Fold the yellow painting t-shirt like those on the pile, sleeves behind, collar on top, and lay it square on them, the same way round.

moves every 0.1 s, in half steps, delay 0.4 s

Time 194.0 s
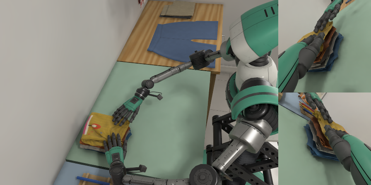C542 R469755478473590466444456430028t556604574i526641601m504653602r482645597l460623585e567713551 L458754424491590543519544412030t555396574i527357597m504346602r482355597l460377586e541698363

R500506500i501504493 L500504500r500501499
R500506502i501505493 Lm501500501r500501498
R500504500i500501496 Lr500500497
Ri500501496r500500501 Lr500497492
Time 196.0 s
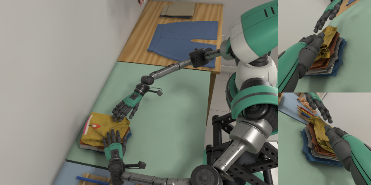C542 R470744478473590466444456429030t556604574i527644597m504653602r483645597l460623585e566710555 L458744424491590543518544412029t555396574i527357597m505348602r482356598l460377586e542695360

R538470528 L519468472
R536480530 L519476472
R534488530 L519484472
R527492527 L516488475
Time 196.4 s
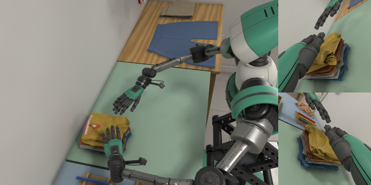C542 R474735481473590466444456429030t556604574i527644597m504653602r483645597l460623585e570706561 L460736421491590543518544412030t555396574i527357597m505347602r482355597l460377586e544690355

R522496520 L514494479
R514498512 L510498488
R505498505
hold
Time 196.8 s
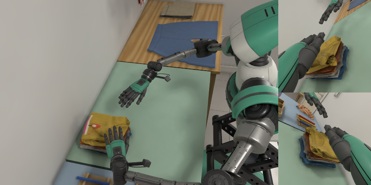C542 R482731487473590466444456429030t556604574i527644597m504653602r483645597l460623585e576703568 L464731414491590543518544412030t555396574i527357597m505347602r482355597l460377586e548687350

hold
hold
R510492508500502500500 L506490497498498500500
R517484517502506498500 L511484494496496501500
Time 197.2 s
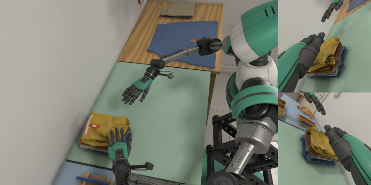C542 R483731489473590466444456429030t556604574i527644597m504653602r483645597l460623585e578703569 L465731413491590543518544412030t555396574i527357597m505347602r482355597l460377586e550687349

R527476525504508497500 L517476491496492499500
R532470529504510497500 L521472490496490499500
R539468535505512495500 L524468487494488499500
R544466541505514493500 L528466487493488497500
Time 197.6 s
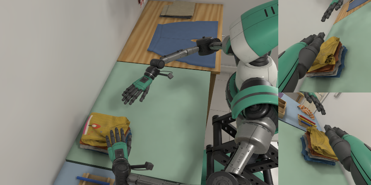C542 R485729491473590467443457430030t556604574i527644597m504653602r483645597l460623585e579702571 L466729412491590542519543412030t555396574i527357597m505347602r482355597l460377586e551686348

R547464546507516493500 L532466488493486497500
R550466550507516493500 L537464489491484498500
R555468553507518493500 L539466489491482498500
R557470554506518491500 L539468491491482496500
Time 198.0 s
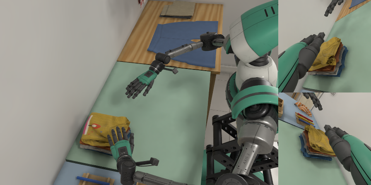C542 R492723497473592472436461434030t556604574i527644597m504653602r483645597l460623585e587696577 L471724410489592537527539412030t555396574i527357597m505347602r482355597l460377586e557680343

R555472555506518491500 L541472492491482496500
R553476553506518491500 L539474493489482496500
R550480550506518491500 L537478491491482494500
R547482546504516491500 L535480493491482494500
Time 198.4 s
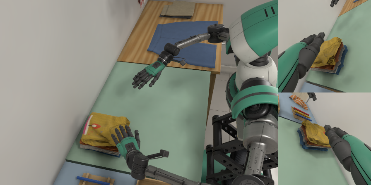C542 R503717508475594479426467441030t556604574i527644597m504653602r483645597l460623585e599687584 L478717407486594530538533414030t555396574i527357597m505347602r482355597l460377586e567673337

R541486543505514493500 L533484494493484495500
R536488538505512493500 L529486494493486497500
R530490531503510493500 L523490494495490497500
R523494524503508493500 L517494495495492497500
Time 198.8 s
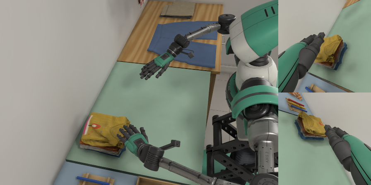C542 R512713518477596486419473449030t556604574i527644597m504653602r483645597l460623585e612675588 L485713406486596523549527417030t555396574i527357597m505347602r482355597l460377586e575666335

R513498514 L510498498497494496500
hold
R500500502500500500500
hold
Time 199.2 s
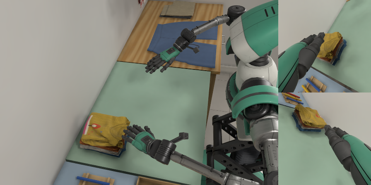C542 R520711526481598490413479455030t556604574i527644597m504653602r483645597l460623585e620666588 L491710404487598517557522421030t555396574i527357597m505347602r482355597l460377586e581662334

hold
Lt503502501i499502502
Lt519519511i498510510m500506506r500502503
Lt522547530i496519518m499521516r502510510l502503503
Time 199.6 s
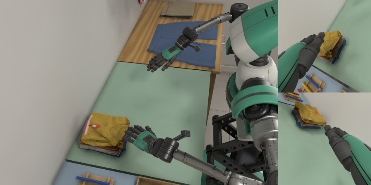C542 R520711526482598491413479456030t556604574i527644597m504653602r483645597l460623585e621665588 L491711404488598516559521422030t555396574i527357597m505347602r482355597l460377586e581661334

Lt500574543i496527520m499531519r503522517l506509510
Lt456588539i496526516m500531514r504526517l508511511
Lt445570521i498519509m500522508r503522512l508512510
Lt456541503m500515503r502514506l505507506
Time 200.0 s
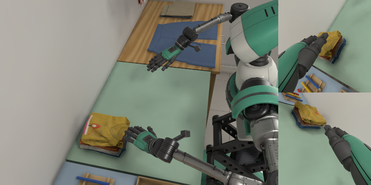C542 R520711526482598491413479456030t556604574i527644597m504653602r483645597l460623585e621665588 L491710404488598516559521422039t573415586i525366607m504356610r483359601l461378587e581661334

Lt479518497r501510504l503504503
Lt490507498l502503502
Rt503498501i500498502 Ll502503502
Rt519481511i498490510m500493506r500498503
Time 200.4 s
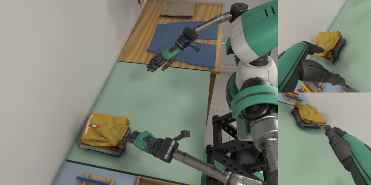C542 R520711526482598491413479456030t556604574i527644597m504653602r483645597l460623585e621665588 L491710404488598516559521422096t521508625i521398625m504391625r487389620l470392600e581661334

Rt521453530i496479519m500479516r502489511l502497504
Rt499426543i495471521m500470517r503478518l505491510
Rt456412539i496473517m500470514r504476516l509484515
Rt446431520m500478508r503479511l509485512
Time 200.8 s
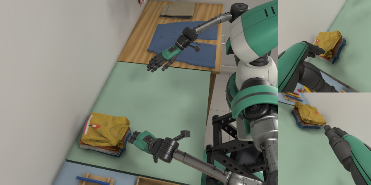C542 R520711526482598491413479456032t562599577i526640600m504651604r483645598l460623585e621665588 L491710404488598516559521422096t515512623i521399626m504393625r487393622l472395602e581661334

Rt458464504m500484504r502485507l506491507
Rt483482497r501489504
Rt493491498l501499501
Rt494495498
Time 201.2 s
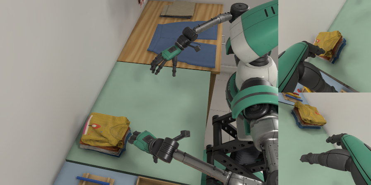C542 R520711526482598491413479456096t530499626i521607623m504613624r487615619l470606601e621665588 L491710404488598516559521422096t515512623i521399626m504393625r487393622l472395602e581661334

hold
hold
hold
hold
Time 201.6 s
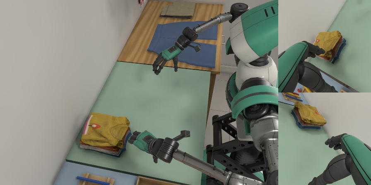C542 R520711526482598491413479456096t518487623i521606624m504607625r488607621l471605602e621665588 L491710404488598516559521422096t515512623i521399626m504393625r487393622l472395602e581661334

hold
hold
hold
hold
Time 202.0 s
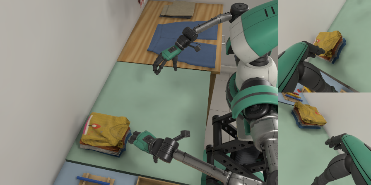C542 R520711526482598491413479456096t515488622i521606624m504607625r488607621l471605602e621665588 L491710404488598516559521422096t515512623i521399626m504393625r487393622l472395602e581661334

hold
hold
hold
hold
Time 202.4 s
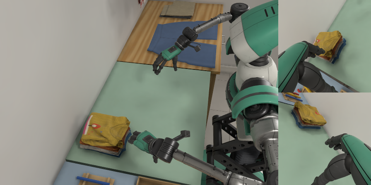C542 R520711526482598491413479456096t515488622i521606624m504607625r488607621l471605602e621665588 L491710404488598516559521422096t515512623i521399626m504393625r487393622l472395602e581661334

done
